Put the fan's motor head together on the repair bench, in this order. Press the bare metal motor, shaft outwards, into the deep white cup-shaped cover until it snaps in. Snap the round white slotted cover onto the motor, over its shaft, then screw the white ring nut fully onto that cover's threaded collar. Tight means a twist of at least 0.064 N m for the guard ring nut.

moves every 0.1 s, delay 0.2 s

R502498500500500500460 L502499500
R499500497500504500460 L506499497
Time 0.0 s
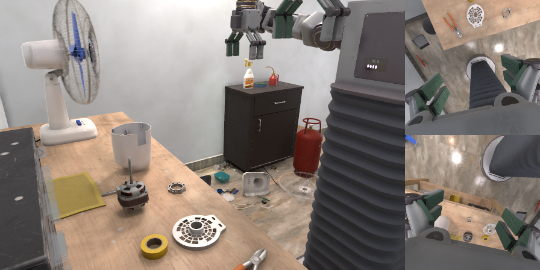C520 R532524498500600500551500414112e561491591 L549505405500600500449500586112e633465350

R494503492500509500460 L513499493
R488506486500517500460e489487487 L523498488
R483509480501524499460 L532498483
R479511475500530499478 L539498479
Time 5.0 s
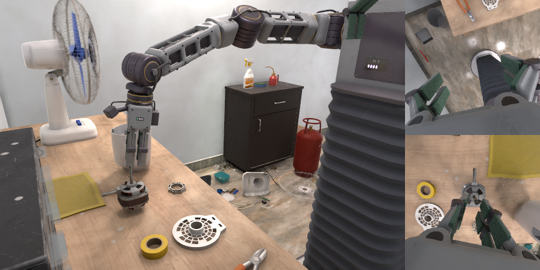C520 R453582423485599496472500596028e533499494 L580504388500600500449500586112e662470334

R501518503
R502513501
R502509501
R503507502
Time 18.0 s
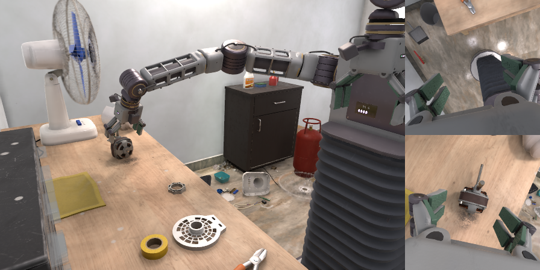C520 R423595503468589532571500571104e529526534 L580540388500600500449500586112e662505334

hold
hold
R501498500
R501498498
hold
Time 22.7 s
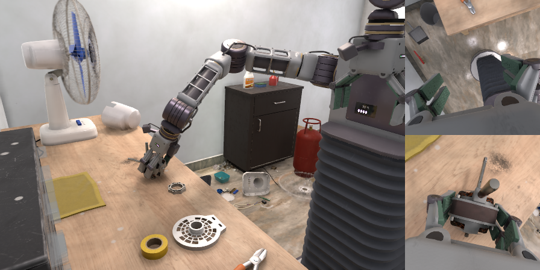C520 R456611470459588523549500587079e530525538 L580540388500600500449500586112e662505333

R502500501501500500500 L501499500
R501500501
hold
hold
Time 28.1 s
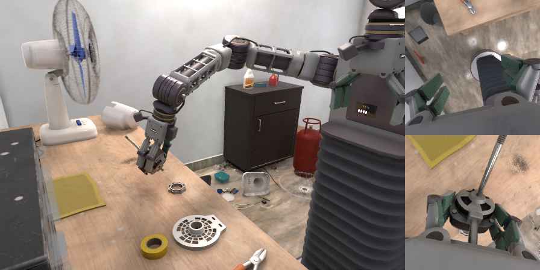C520 R459596451467593512535500593079e530521530 L580540388500600500449500586112e662505334

R508495474507495524500
R507498474507495524500
R508501474507495524500e501507466
R508503475506495524500e500516467
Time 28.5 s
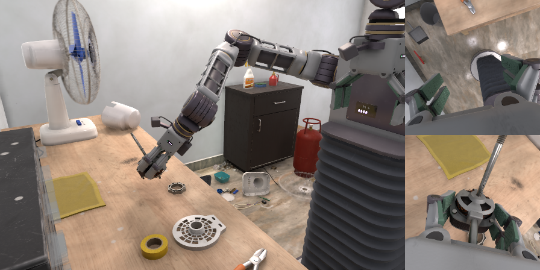C520 R461595440436575518528501596079e530517521 L580540388500600500449500586112e662505334

R508504475505495523500
R508504477504495522500
R507504480503496520500
R505506488502498513500
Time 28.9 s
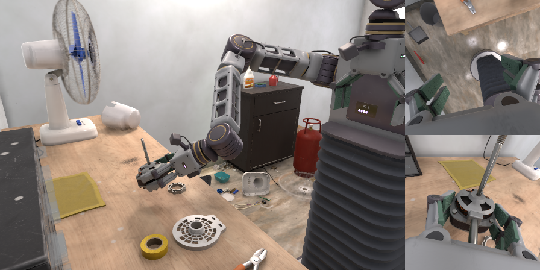C520 R464598429414548517520500598079e531521508 L580540388500600500449500586112e662505333

R503507495502499507500
R501504500
R502501501
hold
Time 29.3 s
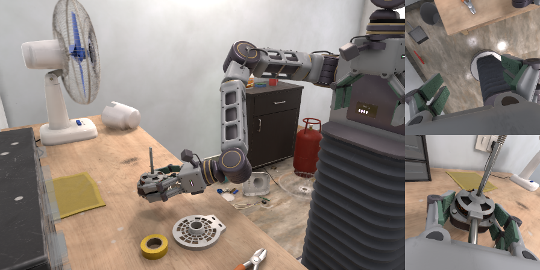C520 R465603424407533515516500599079e532526498 L580540388500600500449500586112e662505333

hold
hold
R501502501
R501508501499500501500
R502509501
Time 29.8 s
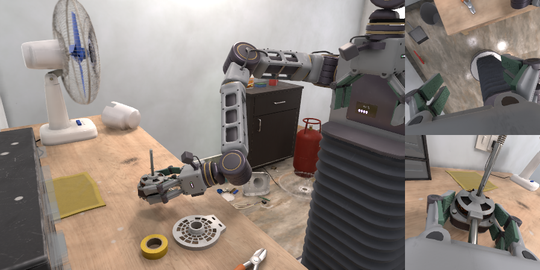C520 R465604424407533515516500599079e532527498 L580540388500600500449500586112e662505333

R502505501
R502502501
R502502501
hold
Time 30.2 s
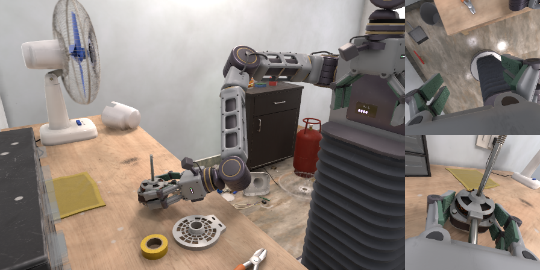C520 R465608424407533515516501599079e532530497 L580540388500600500449500586112e662505333

hold
R501500501
hold
hold
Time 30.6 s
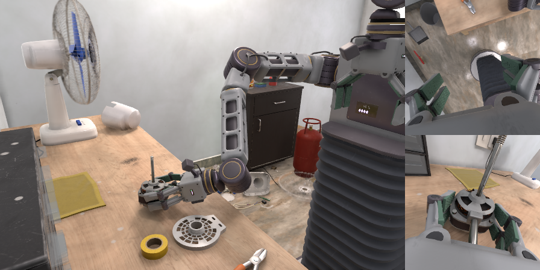C520 R465609424407532515516501599079e532531496 L580540388500600500449500586112e662505333

hold
R501502501500500500526
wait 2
R500498501
hold
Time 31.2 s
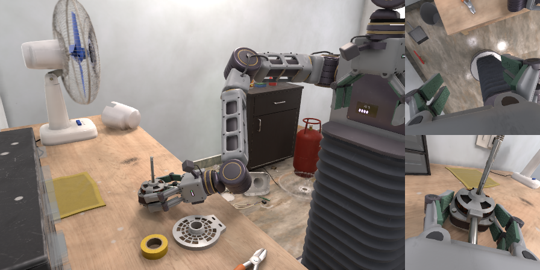C520 R465610424407532515516500599090e532531496 L580540388500600500449500586112e662505333

hold
hold
hold
hold
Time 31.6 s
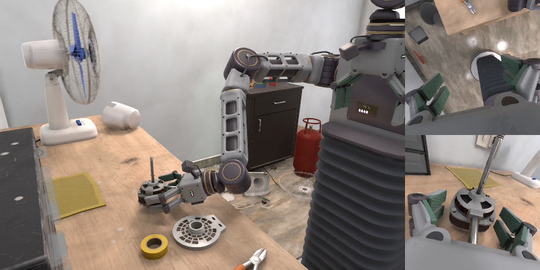C520 R465610424407532515516501599106e532531496 L580540388500600500449500586112e662505333

hold
hold
R500498502
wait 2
R501499501
hold
R505496500500500500507
R513491499
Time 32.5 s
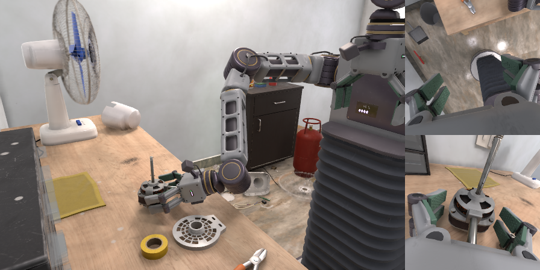C520 R465610424407532515516501599106e532531496 L580540388500600500449500586112e662505333

R523485497500500499500
R532480496e503485497
R537477497
R539475498500501499500
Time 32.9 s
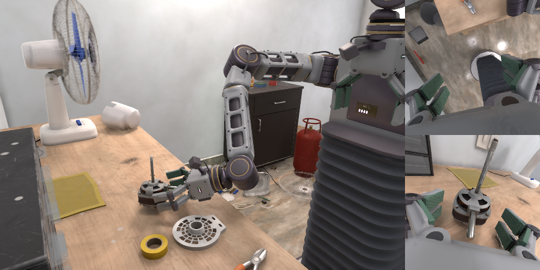C520 R472606423407533515516500599112e532529497 L580540388500600500449500586112e662505333

R531474510500503496500
R518474529499505493500
R504477545498507491500
R496480553498508490500e495484549
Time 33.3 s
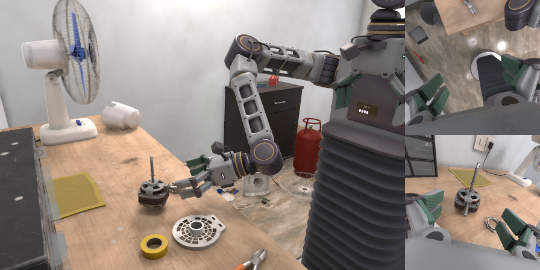C520 R486596424408537517518500598112e533521498 L580540388500600500449500586112e662505334

R491482556498508490500e498485551
R488484556498507492500
R485488555498506493500
R483491555498506495500
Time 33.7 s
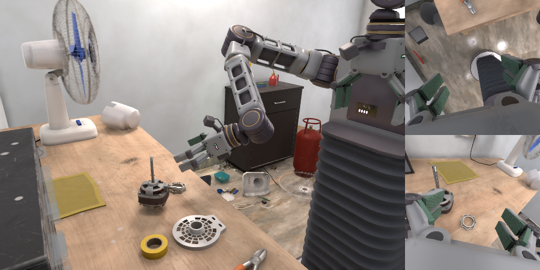C520 R484587449417550525528500596112e531512525 L580540388500600500449500586112e662505334

R481494554499505497500e507501547
R479497553500504498500e509502544
R478499553500503499500e510506542
R478500552500502500500e511510540
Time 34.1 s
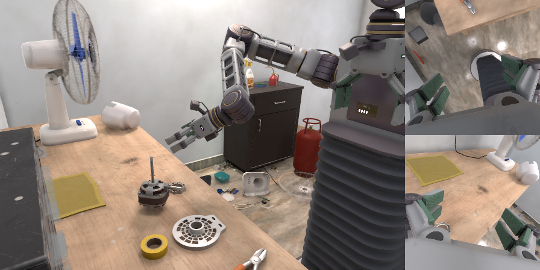C520 R475585472422556529535500594112e535513547 L580540388500600500449500586112e662505334

R478500551500502500500e513511539
R478500552500502500500
R478500552500502500500e516523539
R478500552500502500500e517531538
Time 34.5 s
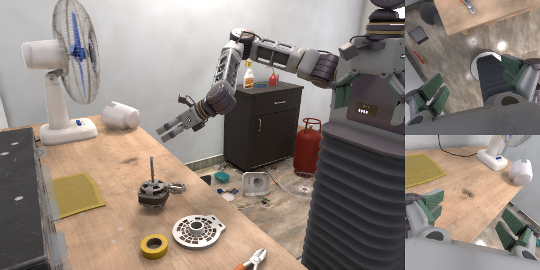C520 R467586491423556530537500593112e539516561 L580540388500600500449500586112e662505333

R477500552501503501500e518533535
R478500552e518528528
R478500552500502500500e518521524
R478499551500502500500
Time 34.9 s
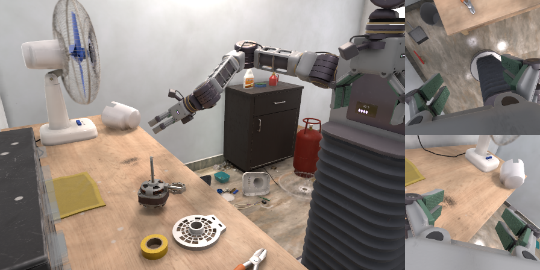C520 R457587513424556533540500592112e547528578 L580540388500600500449500586112e662505333

R478499551500502501500
R478499551500502501500
R478499551500502500500
R479500551500502500500
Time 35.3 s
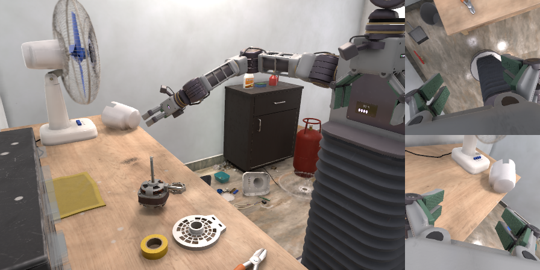C520 R446588538425556535543500590112e558536590 L580540388500600500449500586112e662505333

R479500550500502500500
R478499551500502501500
R479500549500502501500
R480502546
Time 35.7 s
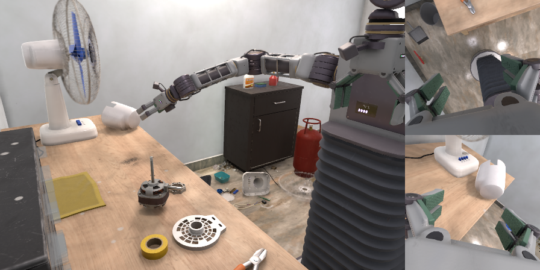C520 R437588557427557537545500589112e561538592 L580540388500600500449500586112e662505333

R481505540500501500500
R484508534
R487508525
R491507517
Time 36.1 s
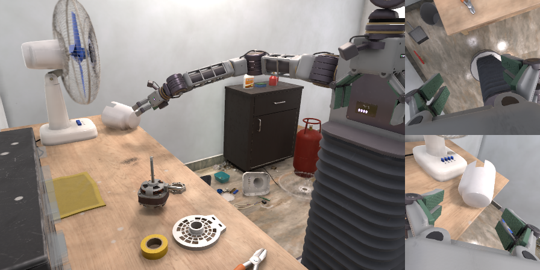C520 R428591576427557539547500588112e562539593 L580540388500600500449500586112e662505333

R494504510
R498501504
R501499500
R501498500
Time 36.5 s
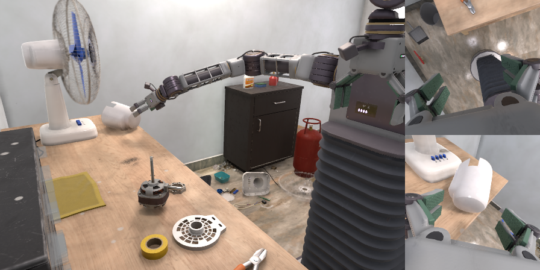C520 R424594584427557539547500588112e560539592 L580540388500600500449500586112e662505333

hold
hold
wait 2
R502497499
R503496498
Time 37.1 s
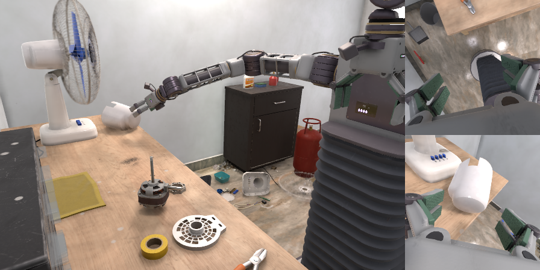C520 R424594584427557539547500588112e560539592 L580540388500600500449500586112e662505333

hold
hold
hold
R500500500498500502500
R499502501495500503500
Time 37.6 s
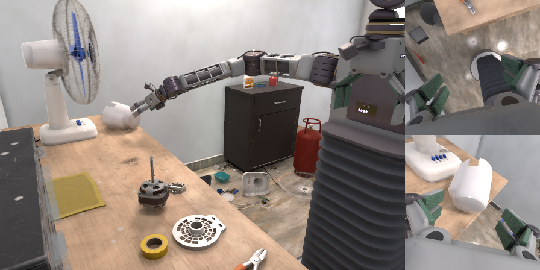C520 R424594583427557539547500588112e560539592 L580540388500600500449500586112e662505333

R498504504493499504500
R497505504492499505500
R496506505491499505500
R496506504491499505500
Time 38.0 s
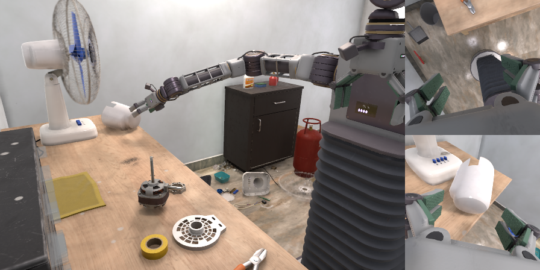C520 R423596584424556534546509588112e561539592 L580540388500600500449500586112e662505333

R497505504491499505500
R497505504492499505500
R498504503493499504500
R499502502495499503500
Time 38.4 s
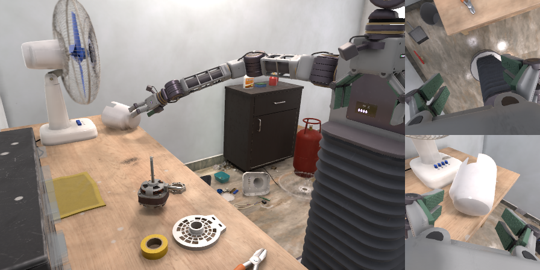C520 R420600586420554525543525586112e562540593 L580540388500600500449500586112e662505333

hold
R501498500499500501500
hold
hold
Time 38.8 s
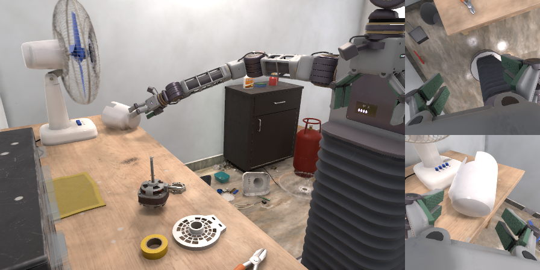C520 R419601587418553522542530585112e562540593 L580540388500600500449500586112e662505333

R501498499
hold
hold
hold
R498500501
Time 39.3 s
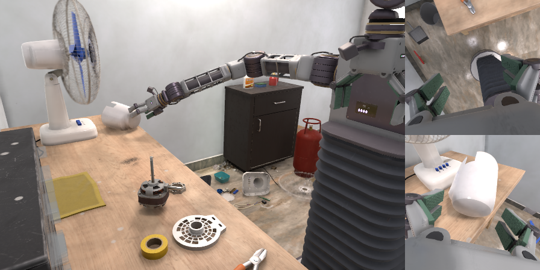C520 R419601587418553521542531585112e562540593 L580540388500600500449500586112e662505333

R494502502
R492503502
R492504502
R492503502
R493503502
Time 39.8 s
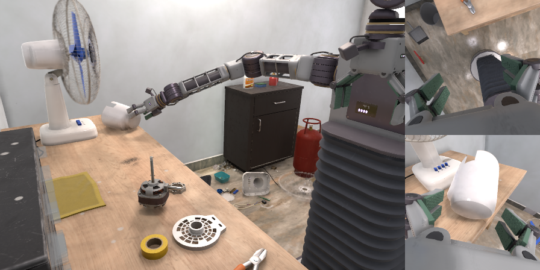C520 R417603588418553521542531585112e559540591 L580540388500600500449500586112e662505333

R494503502
R496502502
R498500501
R499500500
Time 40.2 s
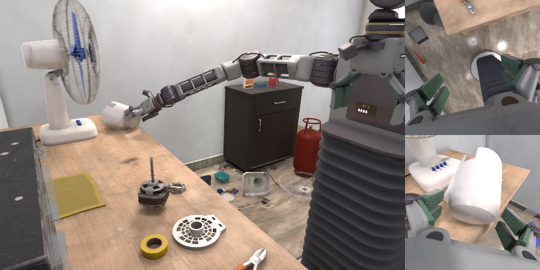C520 R413605589418553521542531585112e555540587 L580540388500600500449500586112e662505333

hold
hold
R502497500
R502497500500500501488
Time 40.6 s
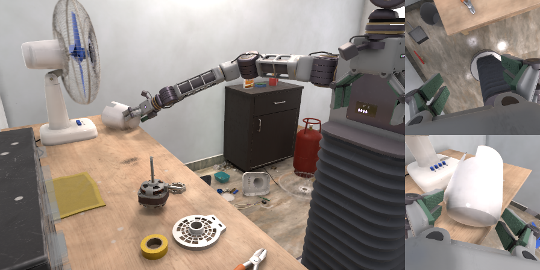C520 R411606589418553521542531585112e554540586 L580540388500600500449500586112e662505333

hold
hold
hold
hold
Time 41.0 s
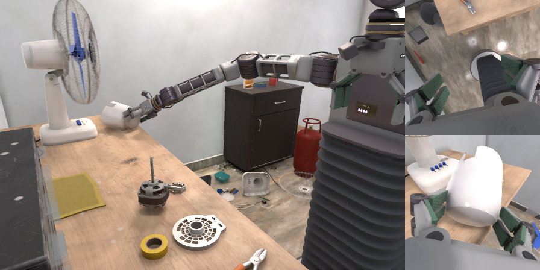C520 R412606589417552521542531585103e554540586 L580540388500600500449500586112e662505333

R502498500500500500497
R502498500500500500497
R502498500500500500497
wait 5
R503494497
R505490493500501500500
R506490484500503500500
R508493477500506500500
R509494471500507500500
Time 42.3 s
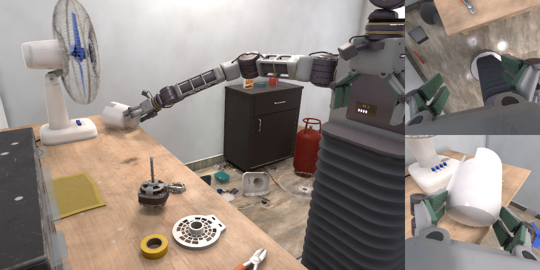C520 R412605588418552522542531585102e555540587 L580540388500600500449500586112e662505333

R509496469500507500500
R509497469500508501500
R509497470501507501500
R508497476500506500500
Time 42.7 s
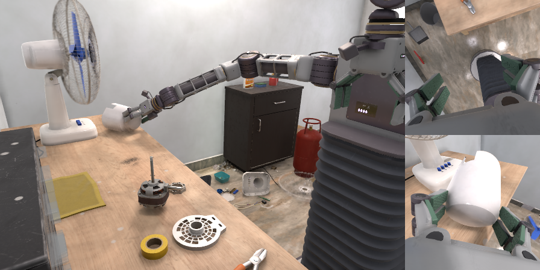C520 R415603577420553529550531581102e554540586 L580540388500600500449500586112e662505333

R506497482500504500500
R504497489500502500500
R503497495500501500500
hold
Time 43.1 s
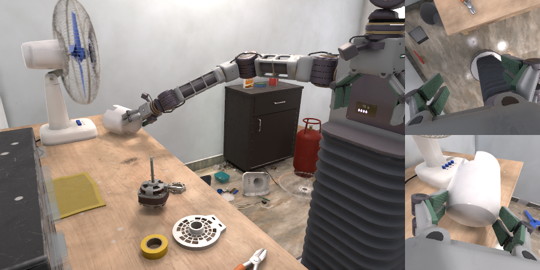C520 R418603567423553537557531576102e551539583 L580540388500600500449500586112e662505333

R502498499
hold
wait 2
R501497500500500500493
hold
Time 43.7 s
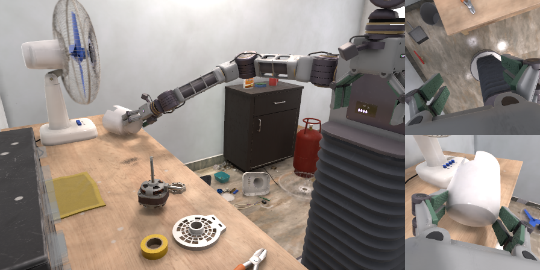C520 R418603565424553537558531575101e550539583 L580540388500600500449500586112e662505333

hold
hold
R503498496500501501500e495497495
R506498489501503502500
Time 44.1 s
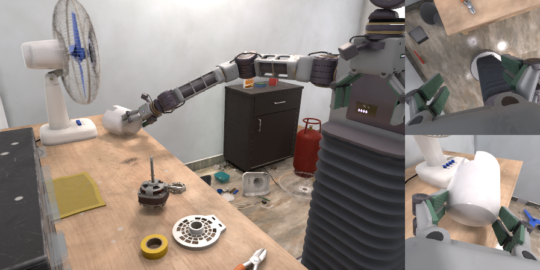C520 R418603565424553537558531575100e550539582 L580540388500600500449500586112e662505333

R509497481502504503500
R511498477502506503500
R511498475502507503500
R512498474502506502500
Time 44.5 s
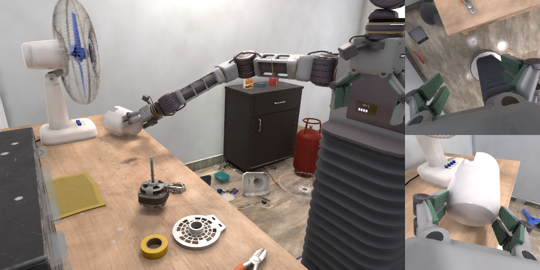C520 R420603560424550542561531573100e549539581 L580540388500600500449500586112e662505333

R513499474502506502500
R514498473502506502500e486498482
R516498469501506502500e486498480
R517497467501506501506e486498479
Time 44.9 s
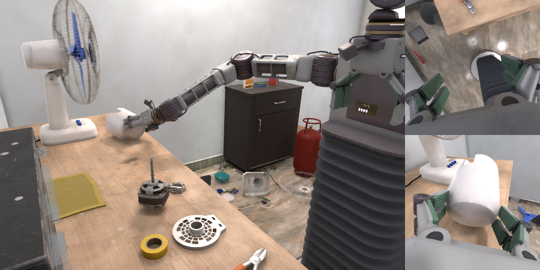C520 R426604548427546551567531567099e544539574 L580540388500600500449500586112e662505333

R519498465500506500500
R519497464500507500500
R520498465500507500500
R519498465500506500500
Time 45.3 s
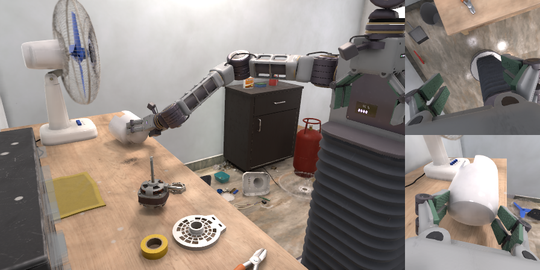C520 R432604535431545557572532562097e540538569 L580540388500600500449500586112e662505333

R519499465500506500500
R520499465500506500500e487501470
R520498465500506500500e488501469
R520498465500505500500e490500471
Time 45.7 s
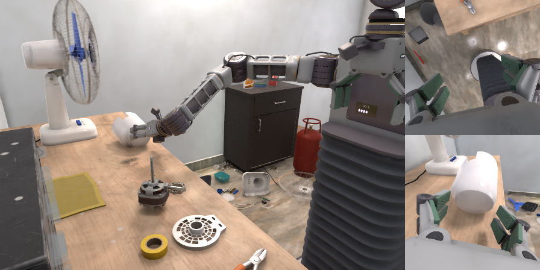C520 R440604520437545563577532555095e535539559 L580540388500600500449500586112e662505333

R521499465500505500500
R521498466500505500500
R522498466500505500500
R523499467500504500500
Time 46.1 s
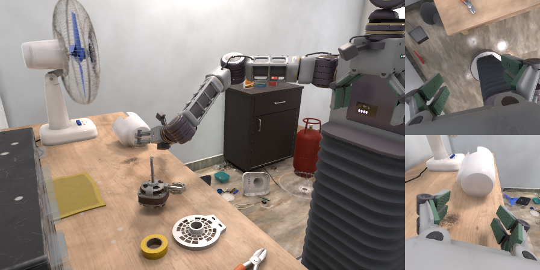C520 R448604505442545567581532549095e531539548 L580540388500600500449500586112e662505334

R522499467500504500500
R522498468500504500500
R522498469501503500500
R522499469500503500500
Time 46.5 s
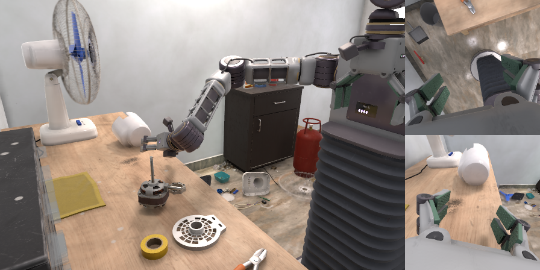C520 R456604491446545571584532544095e529541537 L580540388500600500449500586112e662505334

R519500473500503500500
R515500480500503500500
R510502487e500502482
R506503493
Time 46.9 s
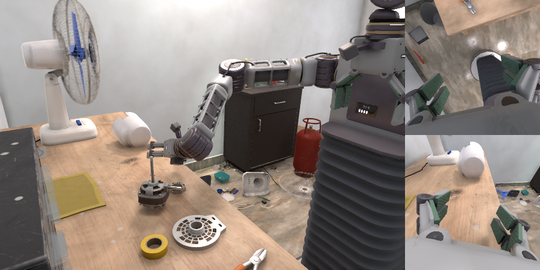C520 R464604479449545573586532540095e528543527 L580540388500600500449500586112e662505334

R503502497
R503502500
hold
R501499501
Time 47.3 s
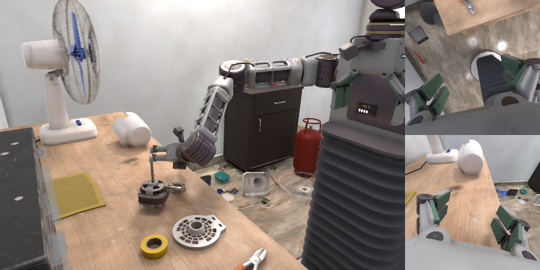C520 R467606476450545574586532539095e528544523 L580540388500600500449500586112e662505333

hold
hold
hold
hold
R500499501
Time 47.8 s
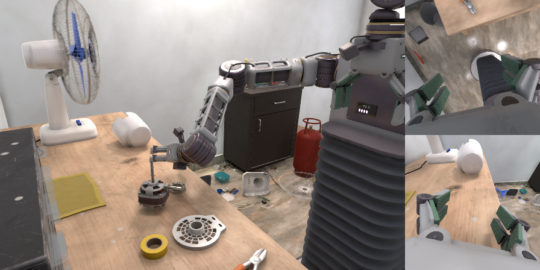C520 R467606476450545574586532539095e528544523 L580540388500600500449500586112e662505333

hold
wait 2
R497495508500500500517
R492491516
R485488527
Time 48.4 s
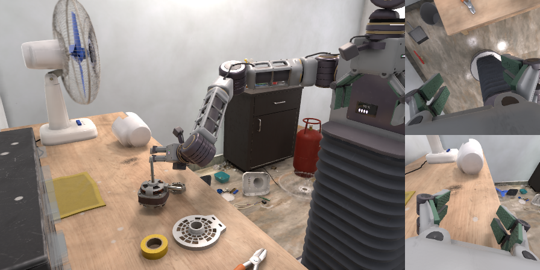C520 R466606476450545574586532539095e528544523 L580540388500600500449500586112e662505333

R481487535500499500500
R477488541499497499500
R476490543498496499500
R476494543498494499500
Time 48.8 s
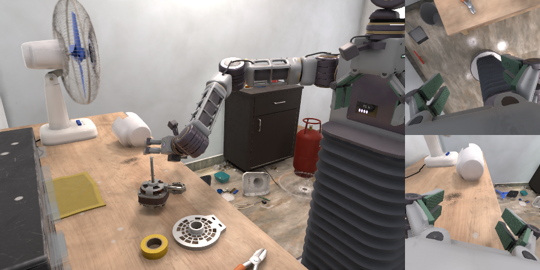C520 R461603486449545574586531540112e528541531 L580540388500600500449500586112e662505333

R477497542498492499500
R477497542498491499500e510494535 Le498502500
R477498542498491499500e511495533
R479498539498492499500e511497529
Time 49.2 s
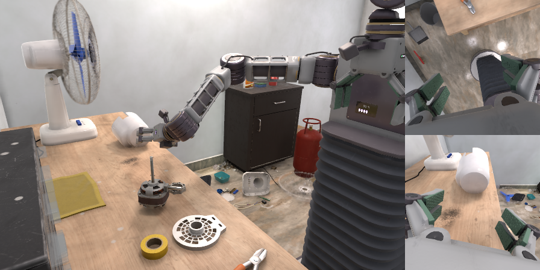C520 R450600504444548568583531546112e531539548 L580540388500600500449500586112e662505333

R481498536498493499500
R486497526498494499500
R492498517
R496497508499498500500
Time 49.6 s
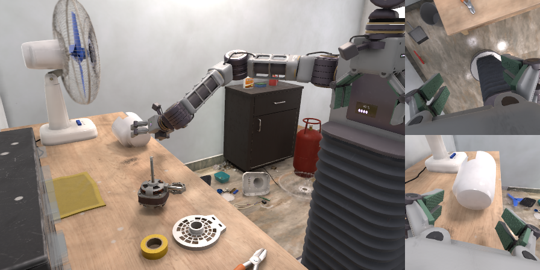C520 R440600521438551559578531555112e536537561 L580540388500600500449500586112e662505333

R499498503
R501498501
hold
hold
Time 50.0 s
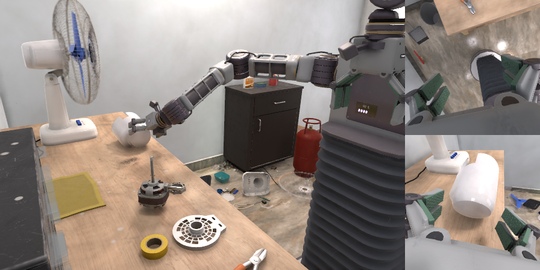C520 R437600526436553556576531557112e538537565 L580540388500600500449500586112e662505333

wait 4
R499501502
R496504506501501500500
R495506508
R494505507500501500500
